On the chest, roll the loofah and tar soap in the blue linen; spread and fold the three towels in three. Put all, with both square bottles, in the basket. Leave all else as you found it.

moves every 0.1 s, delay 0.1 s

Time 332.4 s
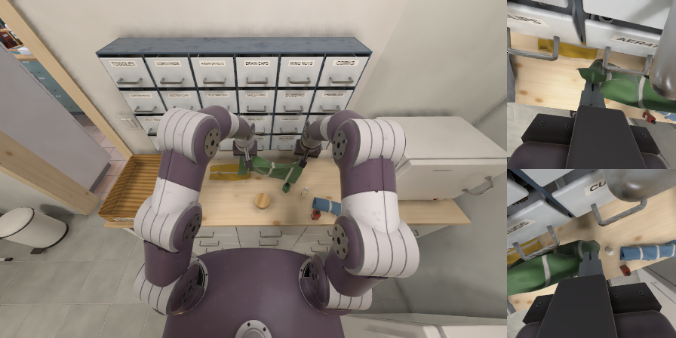C551 R549645387506596529598500479002e544551311 L486643387500596528600500500003e466550317 E500552

hold
hold
hold
hold
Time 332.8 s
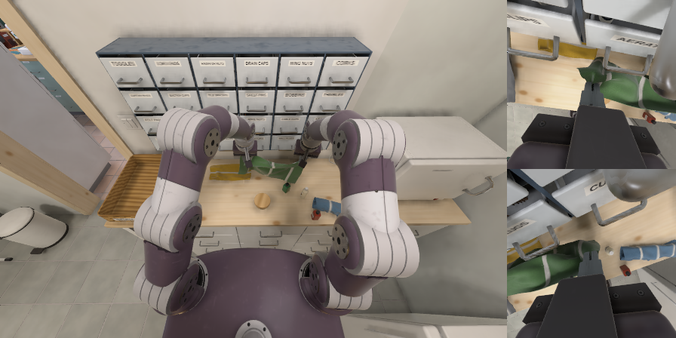C551 R549645387506596529598500479002e544551311 L486643387500596528600500500003e466550317 E500552

R499494499 L498494499
R498489499 L496489499
R495486499 L492486499
R491486500 L487486499
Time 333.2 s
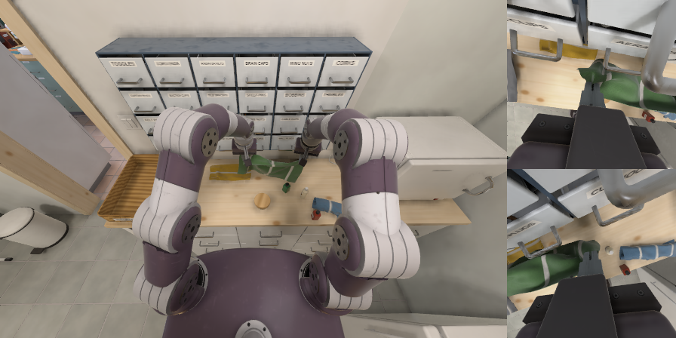C551 R549642386506595529598500479002e544550310 L485641387500596528600500500003e466549316 E500552

R485489500 L481489499
R480493499 L477493499
R480496499 L480496499
R485498499 L486498499
